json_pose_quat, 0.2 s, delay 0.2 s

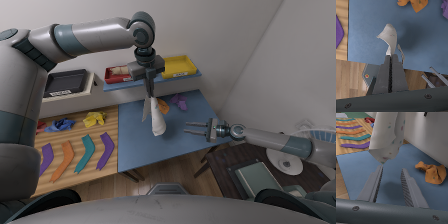R 473 -115 223, 32 89 -34, 94 -34 -1, 40. L 524 82 442, 7 5 -100, 52 -85 -1, 3. Base. Head 0 52. Camera 131 -2 807, 62 0 -79, 0 -100 0
{"right": {"position": [0.473, -0.115, 0.223], "rotation": [0.332, -0.671, -0.469, -0.469], "gripper": 0.040}, "left": {"position": [0.524, 0.082, 0.442], "rotation": [0.014, -0.962, -0.270, -0.041], "gripper": 0.003}, "base": [0.000, 0.000, 0.000], "head": [-0.001, 0.902]}

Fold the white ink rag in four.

{"left": {"position": [0.524, 0.083, 0.443], "gripper": 0.006}, "head": [-0.001, 0.901]}
